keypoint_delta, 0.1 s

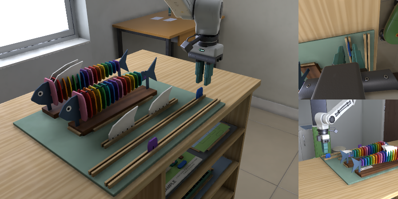R 170 383 838, 0 100 0, 76 0 -65, 20. Camera 1259, -1 48 88, 100 2 0

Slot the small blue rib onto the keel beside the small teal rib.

R500504500500501500500501500
